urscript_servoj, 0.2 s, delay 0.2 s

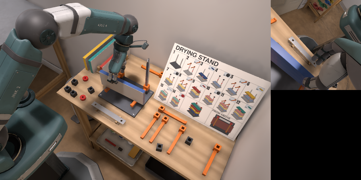R joints -81 43 78 87 167, 149 500 182, -11 17 -98, 2 -98 -17, 45, tips 15 17 124, 23 77 125, 6 77 125. Torso joints 612. Base. Camera 546 24 874, -33 51 -79, 84 55 1
servoj([-1.4086, 0.7550, 1.3538, 1.5129, 2.9114])
rq_move(135)
set_thumb([0.015, 0.017, 0.124])
set_index([0.023, 0.077, 0.125])
set_middle([0.006, 0.077, 0.125])
set_torso([0.612])
set_base([0.000, 0.000, 0.0000])

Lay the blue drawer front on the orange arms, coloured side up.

servoj([-1.3902, 0.8275, 1.3439, 1.4500, 2.9174])
rq_move(133)
set_thumb([0.015, 0.016, 0.124])
set_base([0.000, 0.000, 0.0002])
